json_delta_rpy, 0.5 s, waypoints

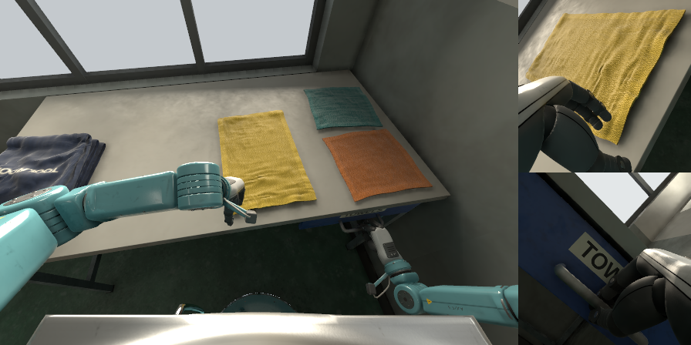R 397 -349 643, 71 12 -69, 68 11 72, 0, tips 15 40 123, 22 51 126, 5 49 123. L 377 65 822, -21 4 -98, -95 21 21, 50, tips 15 -14 125, 21 -80 126, 4 -79 126. Base. Head 0 55. Camera 160 0 1305, 57 0 -82, 0 -100 0

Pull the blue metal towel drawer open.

{"right": {"position": {"x": -28.0, "y": -4.3, "z": 2.0}, "rotation": {"roll": -0.3, "pitch": 0.1, "yaw": 0.2}, "thumb": {"thumb_x": 3.1, "thumb_y": 26.2, "thumb_z": -12.5}, "index": {"index_x": -2.8, "index_y": -21.5, "index_z": -10.5}, "middle": {"middle_x": 0.1, "middle_y": -4.9, "middle_z": -3.0}}, "left": {"position": {"x": -0.8, "y": 0.1, "z": 0.4}, "rotation": {"roll": 0.0, "pitch": -0.1, "yaw": 0.0}, "thumb": {"thumb_x": 0.1, "thumb_y": -0.1, "thumb_z": 0.0}, "index": {"index_x": 0.1, "index_y": 0.4, "index_z": -0.2}, "middle": {"middle_x": 0.1, "middle_y": 0.0, "middle_z": 0.6}}, "base": {"forward": -0.1, "left": -0.1, "turn_left": 0.0}, "head": {"pan": 0.1, "tilt": -0.1}}
